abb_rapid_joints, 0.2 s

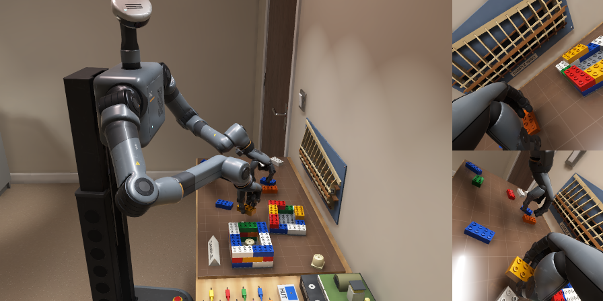R joints 21 55 -50 121 51 -51 -1, 465 -94 86, -1 -1 -100, 50 87 -1, 28, tips 17 24 123, 26 69 125, 6 68 125, -13 42 58. L joints 16 39 -49 115 2 -77 69, 517 130 88, 1 0 -100, -99 -14 -1, 42, tips 17 -17 123, 26 -76 125, 6 -76 125, -13 -40 67. Torso joints 786. Base. Camera 477 -1283 825, -7 91 -40, 100 8 2
T_ROB_R: MoveAbsJ [21.1,54.9,-49.7,121.2,51.1,-51.1,-1.2], vmax, fine, tool0;
T_ROB_R: g_MoveTo 27.9;
T_ROB_R: Set_thumb [17.2,24.4,123.4];
T_ROB_R: Set_index [25.5,69.0,124.6];
T_ROB_R: Set_middle [5.6,68.5,124.7];
T_ROB_R: Set_ring [-13.4,41.8,58.3];
T_ROB_L: MoveAbsJ [15.5,38.8,-49.1,114.7,1.8,-77.2,69.0], vmax, fine, tool0;
T_ROB_L: g_MoveTo 41.8;
T_ROB_L: Set_thumb [16.6,-17.5,123.5];
T_ROB_L: Set_index [26.1,-75.7,124.9];
T_ROB_L: Set_middle [5.6,-75.9,124.5];
T_ROB_L: Set_ring [-13.1,-40.0,66.7];
Set_torso [785.7];
Set_base [0.0,0.0,0.0];

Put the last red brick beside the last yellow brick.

T_ROB_R: MoveAbsJ [30.6,53.4,-49.9,109.5,67.5,-51.2,-17.5], vmax, fine, tool0;
T_ROB_R: g_MoveTo 12.8;
T_ROB_R: Set_thumb [17.7,30.7,122.3];
T_ROB_R: Set_index [25.6,66.4,124.1];
T_ROB_R: Set_middle [5.6,64.8,124.1];
T_ROB_R: Set_ring [-13.2,41.1,59.0];
T_ROB_L: MoveAbsJ [8.7,46.3,-44.3,119.0,3.7,-73.1,69.1], vmax, fine, tool0;
T_ROB_L: Set_thumb [16.5,-17.5,123.4];
T_ROB_L: Set_index [26.7,-75.7,124.9];
T_ROB_L: Set_middle [5.6,-76.5,124.5];
T_ROB_L: Set_ring [-13.1,-40.0,66.8];
Set_torso [786.6];
